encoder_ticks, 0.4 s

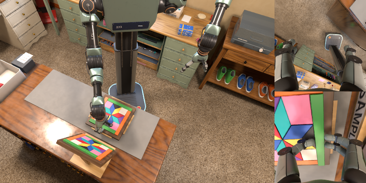R joints 36 0 51 1 -87 35, 596 -240 937, -1 0 -100, 82 -57 -1, 22, tips 0 -22 130, 12 18 131, -12 18 131. L joints -23 136 122 -61 47 -60, 412 363 1225, 0 0 -100, 0 -100 0, 126, tips 0 75 145, 12 -74 147, -12 -74 147. Torso joints 916. Base. Camera 1063 -149 2084, -52 13 -84, 16 99 6
2453,2053,2626,2054,1064,2443,22,0,-22,130,12,18,131,-12,18,131,1786,3595,3436,1353,2582,1368,126,0,75,145,12,-74,147,-12,-74,147,916,0,0,2048

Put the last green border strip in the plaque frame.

2445,2053,2686,2054,1012,2444,48,0,-33,131,12,32,131,-12,32,131,1786,3594,3436,1352,2583,1369,126,0,75,145,12,-74,147,-12,-74,147,916,0,0,2048
